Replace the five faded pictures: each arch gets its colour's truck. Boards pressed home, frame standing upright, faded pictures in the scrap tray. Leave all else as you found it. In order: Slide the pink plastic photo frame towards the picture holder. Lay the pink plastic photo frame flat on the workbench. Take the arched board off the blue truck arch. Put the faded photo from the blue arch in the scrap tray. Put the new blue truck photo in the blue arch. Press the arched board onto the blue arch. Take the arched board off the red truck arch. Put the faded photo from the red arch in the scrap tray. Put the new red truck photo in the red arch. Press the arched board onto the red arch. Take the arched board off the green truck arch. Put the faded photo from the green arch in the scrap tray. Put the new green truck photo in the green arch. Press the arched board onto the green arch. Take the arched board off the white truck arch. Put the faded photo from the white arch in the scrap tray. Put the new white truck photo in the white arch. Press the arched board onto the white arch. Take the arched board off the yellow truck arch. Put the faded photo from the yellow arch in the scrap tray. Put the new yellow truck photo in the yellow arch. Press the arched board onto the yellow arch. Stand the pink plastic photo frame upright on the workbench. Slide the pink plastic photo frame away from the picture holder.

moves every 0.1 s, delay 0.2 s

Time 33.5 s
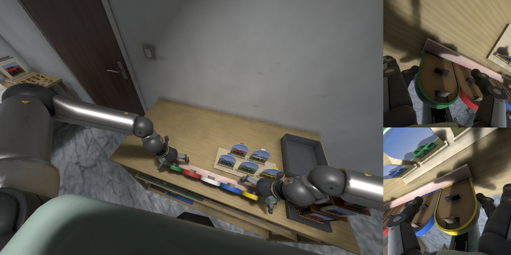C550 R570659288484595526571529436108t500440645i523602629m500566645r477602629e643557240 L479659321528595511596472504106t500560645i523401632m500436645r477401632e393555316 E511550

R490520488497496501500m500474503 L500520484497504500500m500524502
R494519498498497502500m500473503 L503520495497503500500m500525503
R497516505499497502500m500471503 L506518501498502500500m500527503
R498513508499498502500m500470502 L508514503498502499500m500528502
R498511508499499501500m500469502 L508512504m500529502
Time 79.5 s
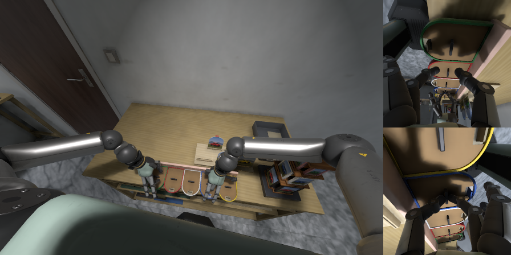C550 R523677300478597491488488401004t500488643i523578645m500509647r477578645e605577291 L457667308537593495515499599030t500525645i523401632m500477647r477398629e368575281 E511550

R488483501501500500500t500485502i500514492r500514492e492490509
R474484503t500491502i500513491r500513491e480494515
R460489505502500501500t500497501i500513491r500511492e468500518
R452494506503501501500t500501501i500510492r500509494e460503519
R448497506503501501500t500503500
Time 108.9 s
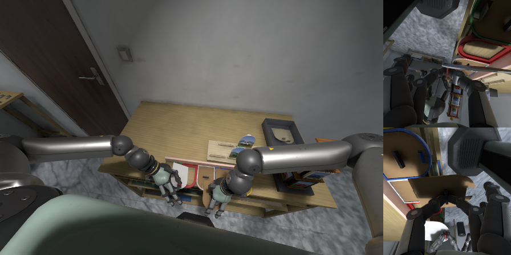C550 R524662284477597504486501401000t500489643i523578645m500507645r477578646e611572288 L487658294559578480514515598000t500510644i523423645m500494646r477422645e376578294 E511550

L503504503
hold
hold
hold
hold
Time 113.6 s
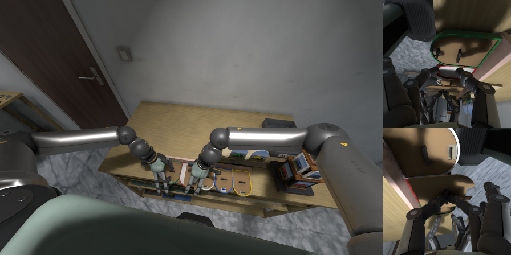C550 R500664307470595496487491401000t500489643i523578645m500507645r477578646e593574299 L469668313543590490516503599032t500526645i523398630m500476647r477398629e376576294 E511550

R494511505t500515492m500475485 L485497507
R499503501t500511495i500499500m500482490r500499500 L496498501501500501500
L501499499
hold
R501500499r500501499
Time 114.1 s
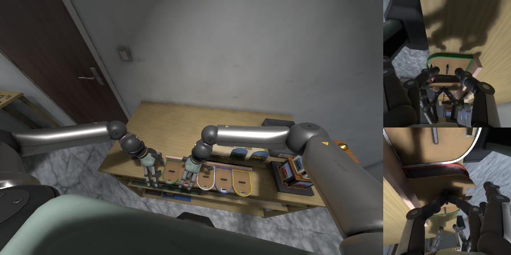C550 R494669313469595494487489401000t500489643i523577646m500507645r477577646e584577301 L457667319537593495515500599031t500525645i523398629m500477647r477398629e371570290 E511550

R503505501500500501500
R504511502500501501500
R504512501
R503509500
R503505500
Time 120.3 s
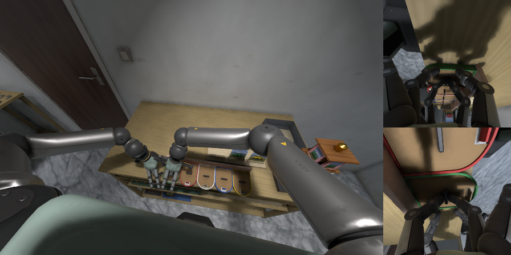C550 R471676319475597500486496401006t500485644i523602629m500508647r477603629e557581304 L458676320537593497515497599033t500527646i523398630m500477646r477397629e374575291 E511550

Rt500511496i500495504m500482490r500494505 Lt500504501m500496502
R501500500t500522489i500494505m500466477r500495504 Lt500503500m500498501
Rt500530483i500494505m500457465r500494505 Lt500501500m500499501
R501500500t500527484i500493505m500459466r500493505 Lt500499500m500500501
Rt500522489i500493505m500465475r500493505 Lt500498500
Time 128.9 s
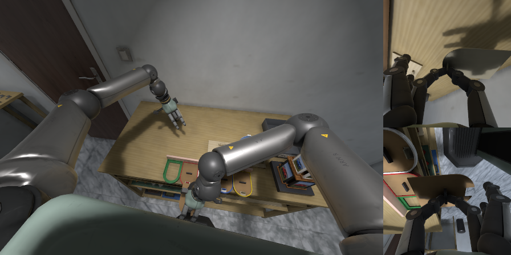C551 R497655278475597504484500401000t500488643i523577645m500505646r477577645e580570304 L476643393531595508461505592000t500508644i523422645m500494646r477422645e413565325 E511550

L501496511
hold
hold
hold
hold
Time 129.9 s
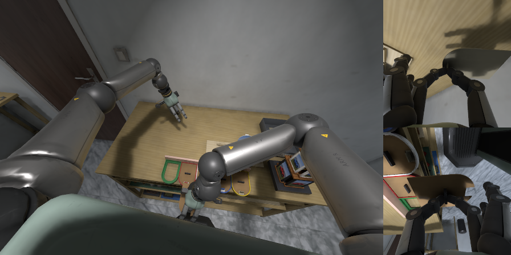C550 R498655278476597504484500401000t500488643i523577645m500505646r477577645e580570305 L478641403531595510459504591000t500508644i523422645m500494646r477422645e426561329 E511550

B520454440
B522449434
B523445428
B523444427
B523444427
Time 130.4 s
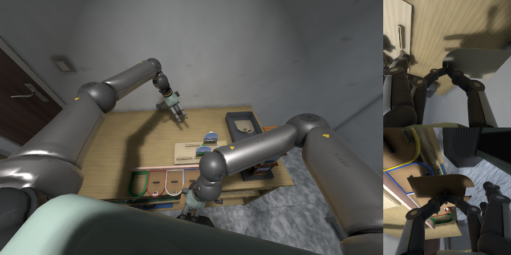C551 R498655278475597504484500401000t500488643i523577645m500505646r477577645e575570304 L478641402530595509459504591000t500508644i523422645m500494646r477422645e420561326 E511550

B523446428
B521450433
B519455440
B517463451
B513472462
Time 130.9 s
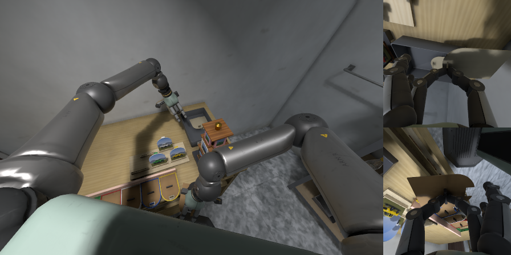C551 R497655277475597504484500401000t500488643i523577645m500505646r477577645e574570304 L476641402530595509459504591000t500508644i523422645m500494646r477422645e419561326 E511550

B508483476
B504492489
hold
hold
hold
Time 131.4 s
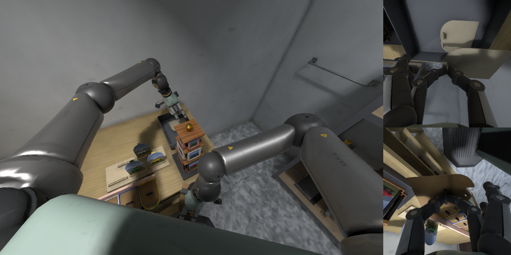C551 R496655278475597504485500401000t500488643i523577645m500505646r477577645e578570304 L476641402530595509459504591000t500508644i523422645m500494646r477422645e424561329 E511550

hold
hold
hold
hold
hold
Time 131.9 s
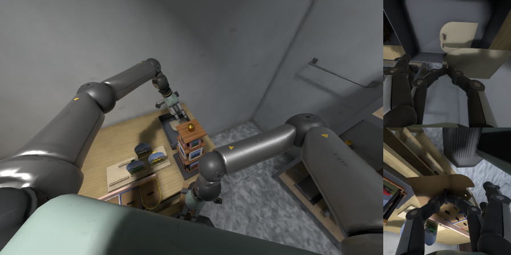C551 R497655278475597504484500401000t500488643i523577645m500505646r477577645e579570304 L477641402530595509459504591000t500508644i523422645m500494646r477422645e425561329 E511550

hold
L501509497
L503521496500501500500
L504532495
L504538496500502500500
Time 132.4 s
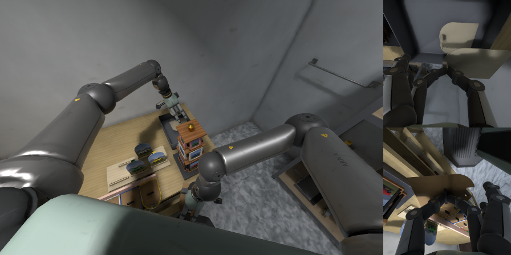C551 R497655278475597504484500401000t500488643i523577645m500505646r477577645e580570304 L477644402530595509459504591000t500508644i523422645m500494646r477422645e426562329 E511550

L503541495
L503540495501501500500
L503535495501501500500
L502531495500501500500
L501522497
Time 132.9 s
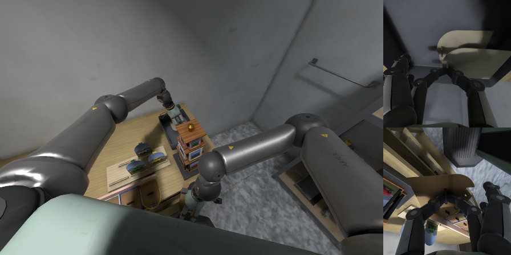C551 R497655278475597504484500401000t500488643i523577645m500505646r477577645e579570304 L478665401531595508462504592000t500508644i523422645m500494646r477422645e432572328 E511550

L501513498
L501506497
hold
hold
hold
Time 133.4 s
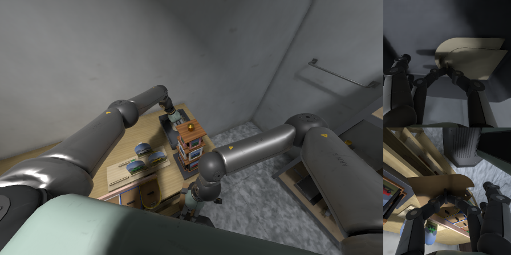C550 R497655278475597504485500401000t500488643i523577645m500505646r477577645e579570305 L479673402531595508462504592000t500508644i523422645m500494646r477422645e441577328 E511550

L501506496t500490496m500515493
Lt500501500m500501500
L500506496m500500501
L501503497t500501500m500500499
Lt500502501m500501499
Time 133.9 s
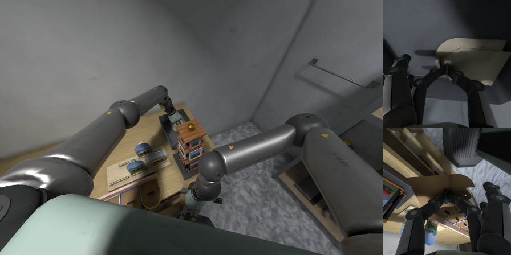C550 R497655278475597504484500401000t500488643i523577645m500505646r477577645e580570304 L479674401531595508462504592000t500508644i523422645m500492647r477422645e441577328 E511550

Lt500503501m500500499
Lt500507501i500498499m500497499r500498499
L501500496t500513501i500487493m500492499r500487493
L501492496t500520502i500484491m500486500r500483490
L500481497t500523501i500484491m500483500r500483489
L499469498t500514501i500488491m500490501r500487490
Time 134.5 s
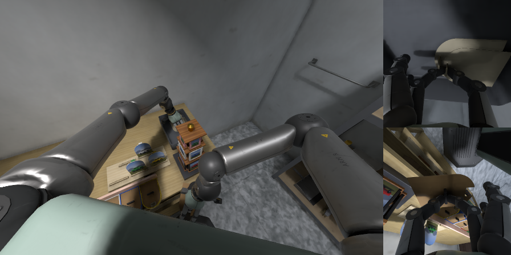C550 R497655278475597504484500401000t500488643i523577645m500505646r477577645e580570304 L479675401531595508462504592004t500510643i523419644m500488646r477419644e441578328 E511550

L500462497t500503500i500491493m500497500
L500457497t500497500i500493494m500502500r500495495
L500456497i500493494r500497497
L501460498i500496496m500502500
L501469498
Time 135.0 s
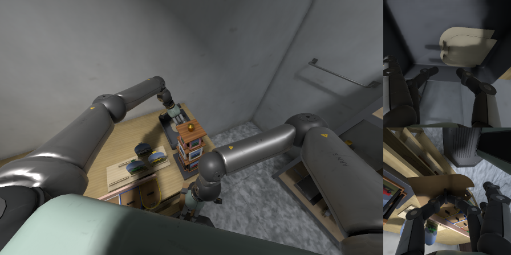C551 R497655278475597504484500401000t500488643i523577645m500505646r477577645e580570304 L479659400531595508462504592035t500527645i523401633m500475646r477400631e430571328 E511550

L501481498
L501493498
hold
hold
hold
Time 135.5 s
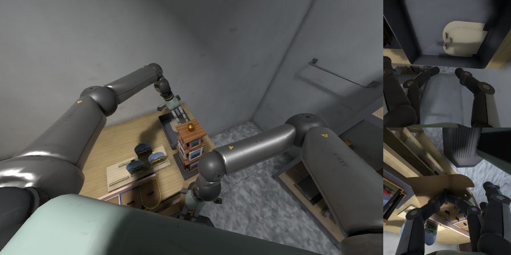C551 R497655278475597504484500401000t500488643i523577645m500505646r477577645e580570304 L479646400531595508462504592031t500525645i523398629m500477646r477398629e426564329 E511550

B499504506
B497510517
B495517530
B493524541
B491530551
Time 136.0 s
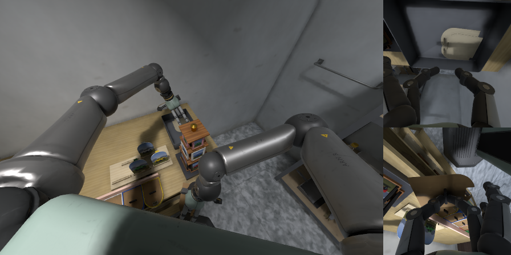C551 R496655278475597504484500401000t500488643i523577645m500505646r477577645e579570303 L478646400530595508462504592031t500525645i523397629m500477646r477398629e427564330 E511550

B489535560
B487539568
B486542572
B485543574
B485544576
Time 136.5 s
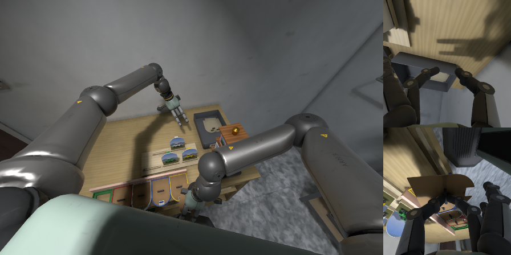C551 R497655277475597504484500401000t500488643i523577645m500505646r477577645e584570301 L479646400531595508462505592031t500525645i523397629m500477646r477398629e431564330 E511550

B485543575
B486541572
B487538567
B488534560
B490531553
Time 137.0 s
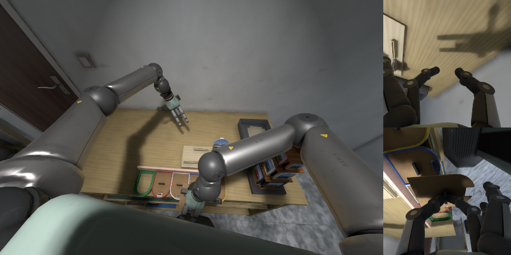C551 R497655278475597504484500401000t500488643i523577645m500505646r477577645e585570302 L479646400531595508462505592031t500525645i523397629m500477646r477398629e432564330 E511550

B493525542
B495518532
B496511521
L503499498
hold
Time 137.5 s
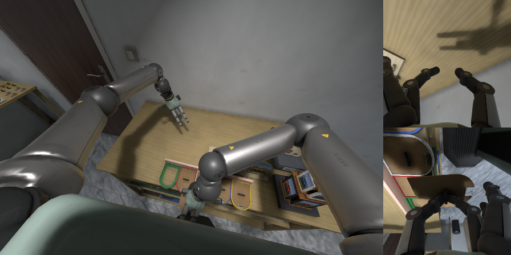C551 R498655278475597504484500401000t500488643i523577645m500505646r477577645e583570303 L480646400531595508462505592031t500525645i523397629m500477646r477398629e430564330 E511550

hold
hold
hold
hold
hold
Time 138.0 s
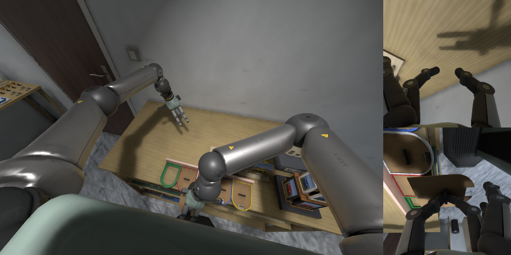C551 R497655278475597504484500401000t500488643i523577645m500505646r477577645e579570304 L479646400531595508462505592031t500525645i523397629m500477646r477398629e426564329 E511550

hold
hold
L512499490498499498500
L523500480495498495500
L534501472489497491500e511505501
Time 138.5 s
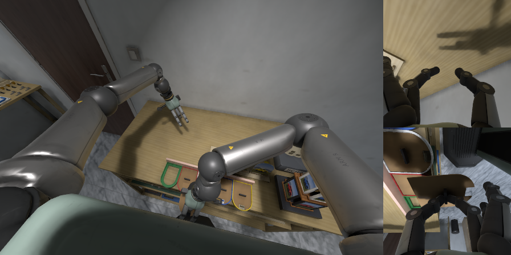C551 R497655278475597504484500401000t500488643i523577645m500505646r477577645e579570304 L479646400531595508462505592031t500525645i523397629m500477646r477398629e426564329 E511550

L540500467483496486500e518506502
L543501466480495485500e522506501
L543502466479495485500e524506502
L545501465478496485500e529507501
L543502465479496487500e530510501
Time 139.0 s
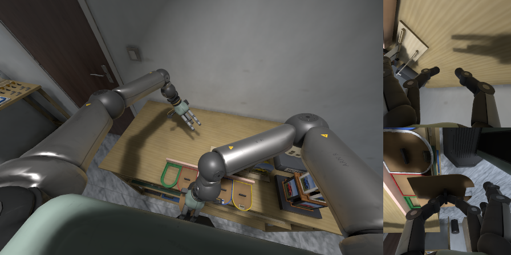C551 R497655278475597504484500401000t500488643i523577645m500505646r477577645e580570304 L500647384551585486460538583031t500525645i523397629m500477646r477398629e431568329 E511550

L543502465478497487500e535511498
L544502464477497487500e542513497
L543503465477498489500e549515493
L544503465477499489500
L544502465477500489500
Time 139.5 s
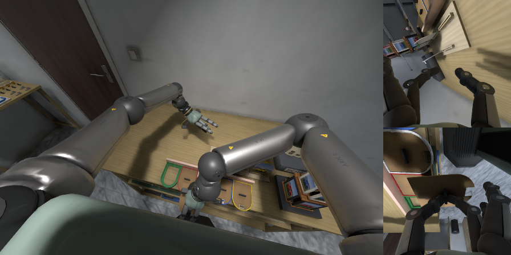C551 R497655278475597504484500401000t500488643i523577645m500505646r477577645e579570304 L524648366571558459469577556031t500525645i523397629m500477646r477398629e447574328 E511550

L543502464476501490500
L542502463477502491500
L541502464479503492500e532531473
L536501469486502494500e515522483
L527500475e501509495
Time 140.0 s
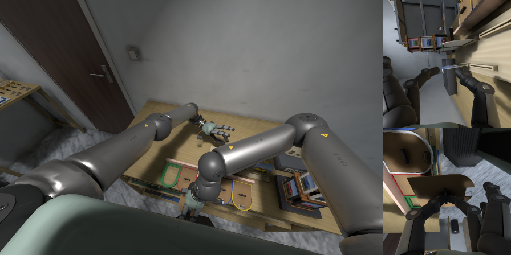C551 R497655278475597504484500401000t500488643i523577645m500505646r477577645e579570304 L548649347576522440485597518031t500525645i523397629m500477646r477398629e469585320 E511550

L514499487e498502500
L504499495500499500500
hold
hold
hold
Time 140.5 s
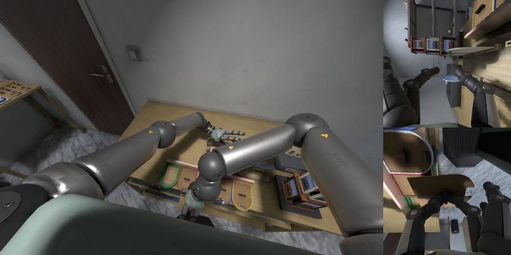C551 R497655278475597504484500401000t500488643i523577645m500505646r477577645e579570304 L558650339576514437489599509031t500525645i523397629m500477646r477398629e473590316 E511550

hold
L498498497
L497497497
hold
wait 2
L506502488t500497500m500502500
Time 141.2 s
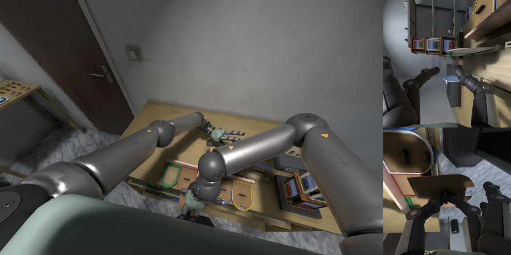C551 R497655278475597504484500401000t500488643i523577645m500505646r477577645e579570304 L557650339576514437489599509031t500525645i523397629m500477646r477398629e472590317 E511550

L512505479500499500500t500496500m500504500
L513506477t500496500
L511505479t500496500m500504500
L511503483t500496500m500504500
L509501488t500496500m500504500
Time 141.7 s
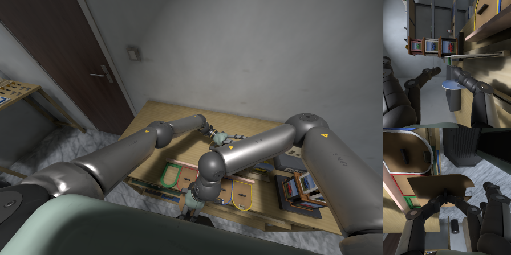C551 R497655278475597504484500401000t500488643i523577645m500505646r477577645e579570304 L562652333577514438489599509025t500522645i523397629m500480646r477398629e470592317 E511550

L505500493t500496500m500504500
Lt500496500m500504500
Lt500496500m500504500
Lt500496500m500504500
L500499498t500496500m500504500
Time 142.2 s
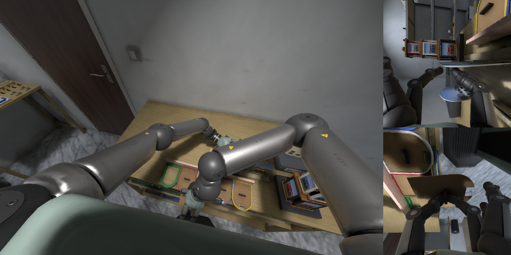C551 R497655278475597504484500401000t500488643i523577645m500505646r477577645e579570304 L566653328577514438489599509014t500517645i523397629m500485646r477398629e470593316 E511550

Lt500496500m500504500
Lt500496500m500504500
Lt500496500m500504500
Lt500496500m500504500
Rt500513494m500481490 L498498498t500501500m500500501
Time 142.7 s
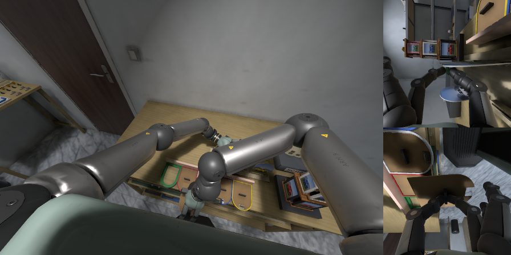C551 R497655278475597504484500401000t500488643i523577645m500505646r477577645e579570304 L566653328577514438489599509004t500512645i523397629m500491646r477398629e471593315 E511550

L499495498t500498499i500501501m500505498r500501501
L499491499t500494497i500504504m500510495r500503503
L499487499t500491496i500506505m500513493r500506505
L499485498i500506505m500511494r500506505
L499482498i500506505m500511495r500506505
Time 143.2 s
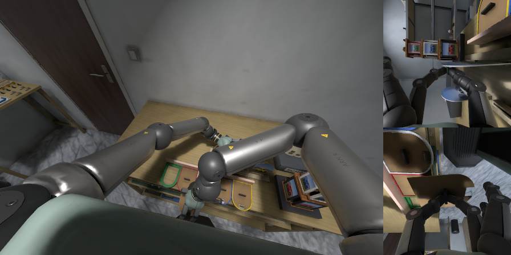C551 R497655278475597504484500401000t500488643i523577645m500506646r477577645e579570304 L566652328577514438489599509000t500511645i523398630m500493646r477399630e469593316 E511550

L499482498i500506505r500506505
L499488499i500507505r500507505
Li500507505r500507504
Lr500507504
Li500505503r500507504
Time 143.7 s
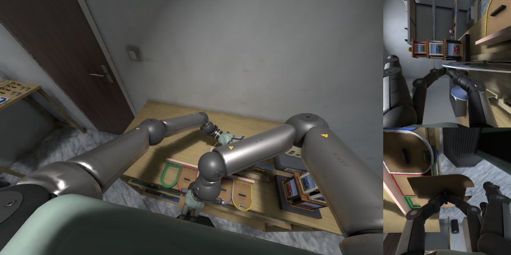C551 R497655278475597504484500401000t500488643i523577645m500506646r477577645e579570304 L566644328577514438489599509000t500509644i523407637m500494646r477407637e463591319 E511550

Li500503502r500507504
Lr500507504
Li500502501
L500500498
hold
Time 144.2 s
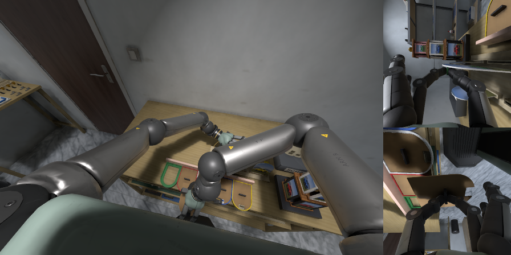C551 R497655278475597504484500401000t500488643i523577645m500506646r477577645e579570304 L566644328577514438489599509000t500509644i523413641m500494646r477418643e463591319 E511550

Li500502501r500501500
hold
hold
L485499503501500499500i500502501r500501500
L469499507504500499500
L454495509510500499500
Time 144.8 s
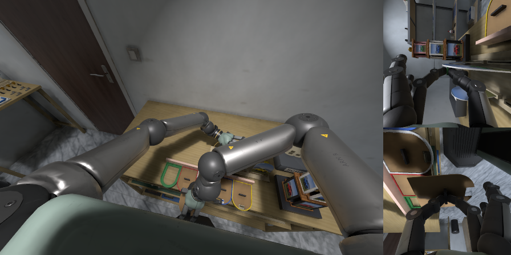C551 R497655278475597504484500401000t500488643i523577645m500506646r477577645e579570304 L566645328577514438489599509000t500509644i523416643m500494646r477421645e463591319 E511550

L446490507516501498500
L441485505520502498500
L443481501520504498500
L446479498520505498500
L447477496520505498500
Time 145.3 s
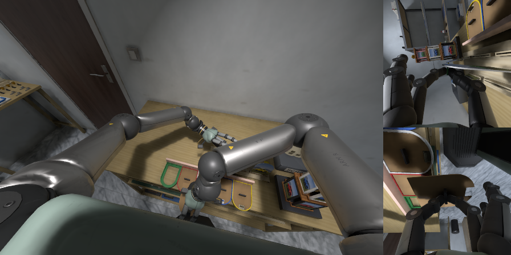C551 R497655278475597504484500401000t500488643i523577645m500506646r477577645e579570304 L542641332577526442492595531000t500509644i523418644m500494646r477422645e435587323 E511550

L447476493519505499500
L447476491519506499500
L447478489519507499500
L448479487519507500500
L448483483518507500500e458472477
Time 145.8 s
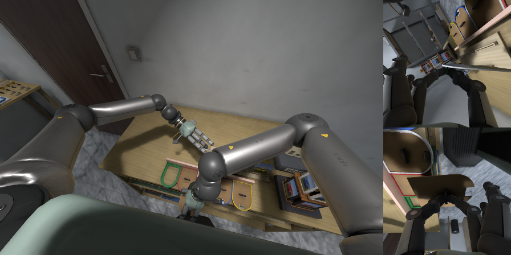C551 R497655278475597504484500401000t500488643i523577645m500506646r477577645e580570304 L513630330573544448498577564000t500509644i523418644m500494646r477422645e403573319 E511550

L448487480518508500500e460474472
L449497476518509501500e464480469
L451507473518510501500
L459521471518510502500
L467533471518510502500
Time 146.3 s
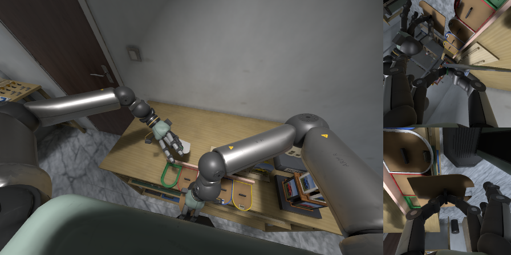C550 R497655278475597504484500401000t500488643i523577645m500506646r477577645e580570304 L484624321567561458509550586000t500509644i523418644m500494646r477422645e379560303 E511550

L479543473516511502500
L487548476516511502500
L494553478515510503500
L498551481512508503500
L501545483507505502500
